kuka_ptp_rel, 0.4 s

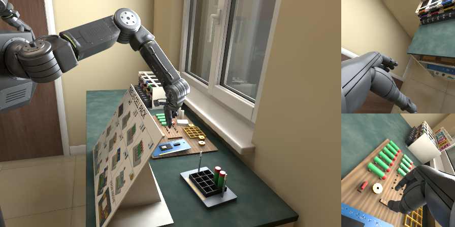R joints 115 21 127 99 -83 -70 -149, 397 -507 84, 2 -6 -100, 88 48 -1, 15, tips 13 20 104, 13 58 106, 5 37 62, -8 34 55, -18 33 50. L joints -11 129 32 126 98 -57 60, 447 228 348, 0 0 -100, -100 0 0, 81, tips 13 10 103, 18 -89 104, 3 -90 105, -11 -90 102, -24 -88 86. Torso joints 703. Base. Camera -478 -746 500, 90 24 -38, 28 -96 6

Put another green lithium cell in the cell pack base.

R: PTP_REL {A1 -4.30, A2 -3.29, A3 5.63, A4 -3.26, A5 2.14, A6 2.30, A7 2.81}
R: GRIP(14.7)
L: PTP_REL {A1 0.09, A2 -0.05, A3 -0.01, A4 0.09, A5 -0.01, A6 -0.04, A7 0.04}
